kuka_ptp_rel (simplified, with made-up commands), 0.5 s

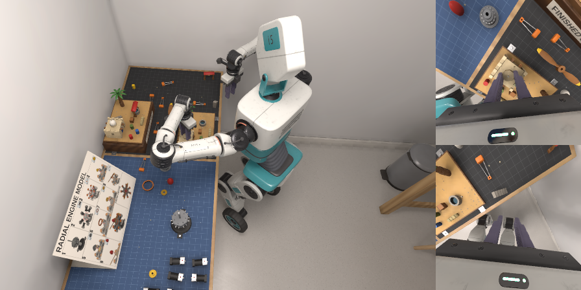R joints 94 32 -84 120 -83 96 89, 348 -89 120, 1 0 -100, 0 -100 0, 34. L joints 121 65 -120 130 -81 81 147, 340 264 88, 0 1 -100, 100 -8 0, 30. Torso joints 300. Base. Camera -298 782 1314, 33 -41 -85, -73 -68 4

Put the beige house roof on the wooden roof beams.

R: PTP_REL {A1 0.10, A2 0.09, A3 0.11, A4 0.24, A5 0.10, A6 0.04, A7 0.16}
L: PTP_REL {A1 0.86, A2 0.15, A3 0.78, A4 0.35, A5 0.86, A6 1.02, A7 0.19}
L: GRIP(22.2)
